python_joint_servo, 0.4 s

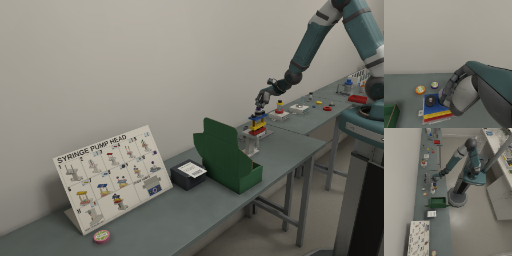R joints 76 24 132 -22 41, 211 -482 271, 44 -15 -88, -31 -95 1, 0, tips 19 40 104, 20 51 105, 6 44 65. Torso joints 779. Base. Camera 1110 592 763, -41 -82 -39, -89 46 -4
arm.servo_j([1.331, 0.427, 2.300, -0.378, 0.717])
arm.gripper.move(0.000)
arm.move_thumb(0.019, 0.040, 0.104)
arm.move_index(0.020, 0.051, 0.105)
arm.move_middle(0.006, 0.044, 0.065)
torso.move(0.779)
base.move(0.000, 0.000, 0.000)

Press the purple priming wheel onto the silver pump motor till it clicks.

arm.servo_j([1.337, 0.394, 2.312, -0.350, 0.711])
arm.move_thumb(0.018, 0.044, 0.104)
arm.move_index(0.020, 0.047, 0.105)
arm.move_middle(0.006, 0.044, 0.063)
base.move(0.000, 0.000, 0.001)
